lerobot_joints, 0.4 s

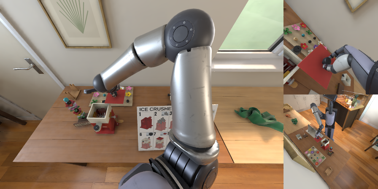R joints 149 17 27 115 -87 -54 112, 502 -130 260, 1 -1 -100, 80 -60 2, 11, tips 13 23 105, 13 55 105, 6 38 53, -9 36 46. Torso joints 817. Base. Head -35 50. Camera 114 -46 686, 53 -37 -77, -57 -82 0
{"j1.pos": 149.2, "j2.pos": 17.3, "j3.pos": 27.2, "j4.pos": 115.1, "j5.pos": -86.7, "j6.pos": -53.6, "j7.pos": 112.3, "grip.pos": 13, "thumb_x.pos": 12.7, "thumb_y.pos": 22.8, "thumb_z.pos": 104.6, "index_x.pos": 12.5, "index_y.pos": 54.6, "index_z.pos": 105.5, "middle_x.pos": 5.5, "middle_y.pos": 37.9, "middle_z.pos": 52.8, "ring_x.pos": -9.1, "ring_y.pos": 36.0, "ring_z.pos": 46.4, "t1.pos": 817.0, "forward.pos": 0.0, "left.pos": 0.0, "turn_left.pos": 0.0, "pan.pos": -35.0, "tilt.pos": 49.9}

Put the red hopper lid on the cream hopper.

{"j1.pos": 144.4, "j2.pos": 3.3, "j3.pos": 39.4, "j4.pos": 106.4, "j5.pos": -77.1, "j6.pos": -59.8, "j7.pos": 117.1, "grip.pos": 0, "thumb_x.pos": 14.5, "thumb_y.pos": 40.4, "thumb_z.pos": 99.4, "index_x.pos": 15.6, "index_y.pos": 37.7, "index_z.pos": 100.1, "middle_x.pos": 5.5, "middle_y.pos": 37.9, "middle_z.pos": 52.7, "ring_x.pos": -9.1, "ring_y.pos": 36.0, "ring_z.pos": 46.3, "t1.pos": 816.9, "forward.pos": -0.1, "left.pos": -0.1, "turn_left.pos": 0.0, "pan.pos": -34.9, "tilt.pos": 49.9}
